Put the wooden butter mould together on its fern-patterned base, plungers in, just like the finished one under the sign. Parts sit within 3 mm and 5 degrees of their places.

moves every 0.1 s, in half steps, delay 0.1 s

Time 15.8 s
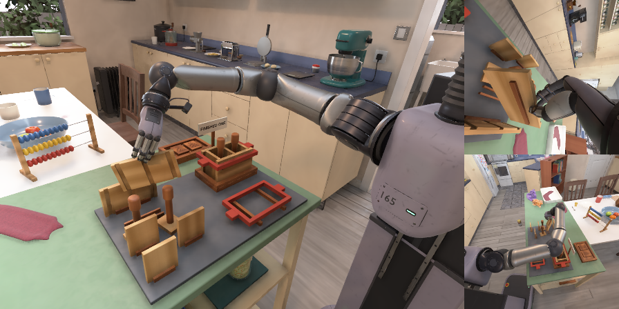C529 R452579393461592493517500401008t513526605i518548606m503546606r489547602e531547444

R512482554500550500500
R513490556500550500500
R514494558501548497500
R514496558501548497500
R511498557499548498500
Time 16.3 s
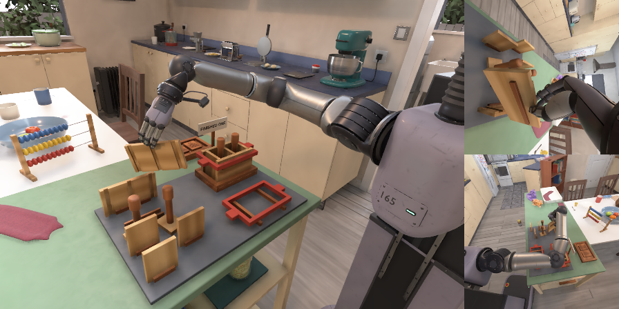C529 R454576405461592506485500401008t513526605i518548606m503546606r489547602e538554450

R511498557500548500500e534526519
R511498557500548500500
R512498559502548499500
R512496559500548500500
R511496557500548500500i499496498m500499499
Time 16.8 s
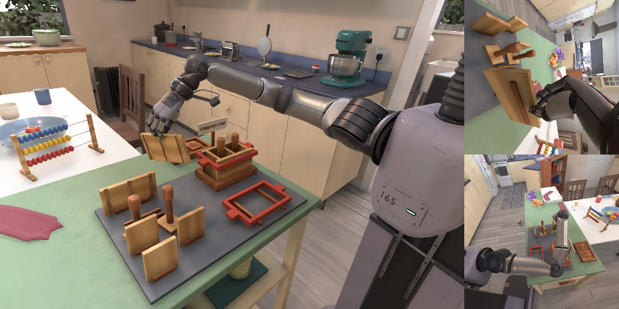C529 R457577419467592520448500414008t513526605i518548606m503546606r489547602e546561454

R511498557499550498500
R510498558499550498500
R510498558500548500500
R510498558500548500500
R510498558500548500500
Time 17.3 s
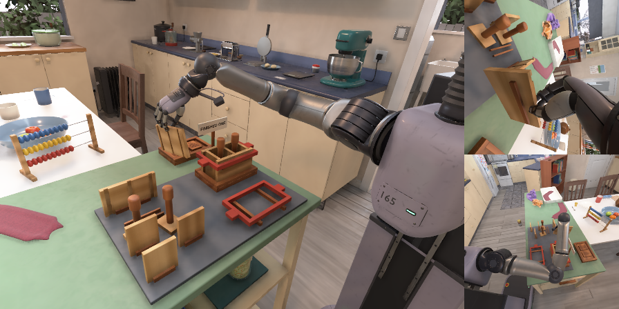C529 R459577432477593529422500438007t513526605i517547605m503545605r489547602e551564456

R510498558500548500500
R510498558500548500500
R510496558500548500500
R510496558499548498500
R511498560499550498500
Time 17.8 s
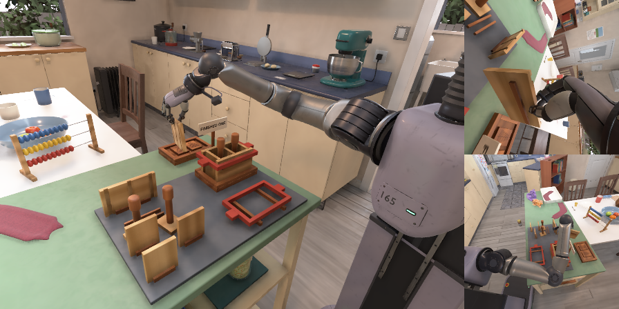C529 R461577446489593535405500469007t513526605i517547605m503545605r489547602e553565456

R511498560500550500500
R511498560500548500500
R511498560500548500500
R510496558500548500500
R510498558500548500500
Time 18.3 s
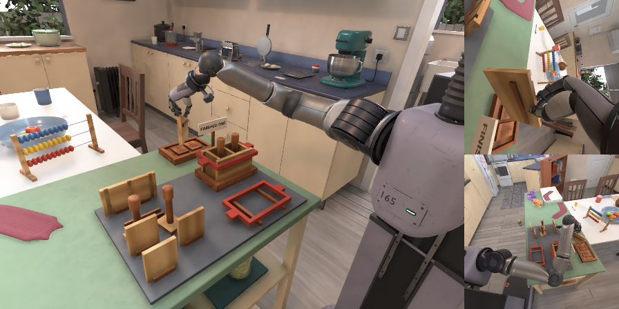C529 R463577459502593536400500505007t513526605i517547605m503545605r489547602e553564456

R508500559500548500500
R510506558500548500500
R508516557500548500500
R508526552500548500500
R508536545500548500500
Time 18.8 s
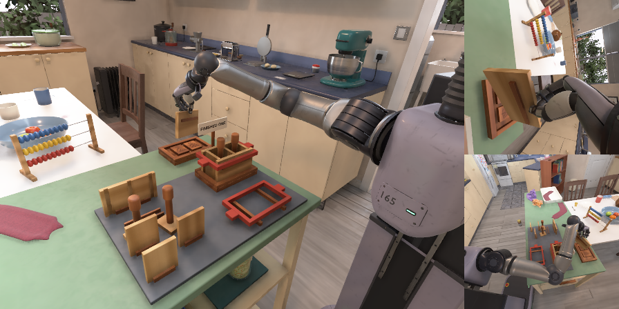C529 R465579471514594532408501539007t513526605i517547605m503545605r489547602e551562456

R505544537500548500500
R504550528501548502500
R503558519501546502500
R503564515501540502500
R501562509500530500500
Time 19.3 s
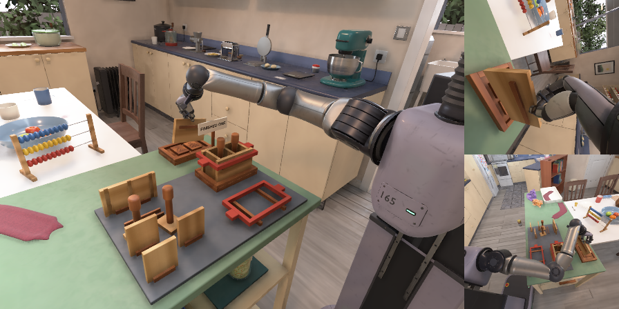C529 R466591478524594525426500568007t513526605i517547605m503545605r489547602e548561455

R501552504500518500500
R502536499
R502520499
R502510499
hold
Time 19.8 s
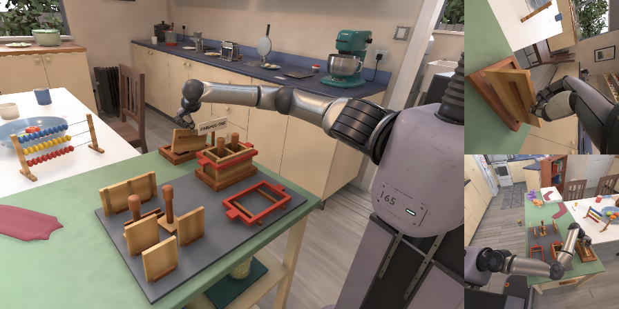C529 R466599478526594523432500573007t513526605i517547605m503545605r489547602e547561455

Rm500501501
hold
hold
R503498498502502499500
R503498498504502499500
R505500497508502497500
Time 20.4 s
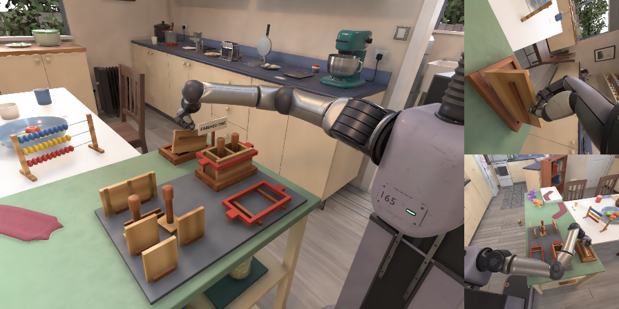C529 R467599478526593524432500574008t513526605i517547605m503546605r489547602e547560455

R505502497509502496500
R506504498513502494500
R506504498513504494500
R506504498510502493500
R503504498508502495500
